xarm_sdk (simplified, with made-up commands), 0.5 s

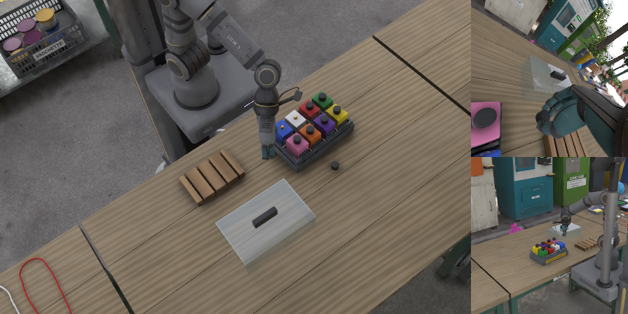R 420 19 110, 0 0 -100, 70 -71 0, 16, tips 13 25 104, 20 54 105, 5 52 105. Base. Camera 1025 -375 1285, -47 23 -85, 57 81 -10
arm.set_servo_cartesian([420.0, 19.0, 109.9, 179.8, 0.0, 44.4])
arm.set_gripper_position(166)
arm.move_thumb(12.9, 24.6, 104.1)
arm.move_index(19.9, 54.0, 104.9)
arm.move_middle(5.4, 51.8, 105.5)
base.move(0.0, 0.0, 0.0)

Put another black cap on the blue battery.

arm.set_servo_cartesian([370.3, 96.7, 119.1, 180.1, 0.1, 30.1])
arm.set_gripper_position(2)
arm.move_thumb(13.9, 35.4, 102.1)
arm.move_index(19.3, 48.9, 103.9)
arm.move_middle(4.6, 46.8, 103.4)
base.move(0.0, 0.1, 0.0)
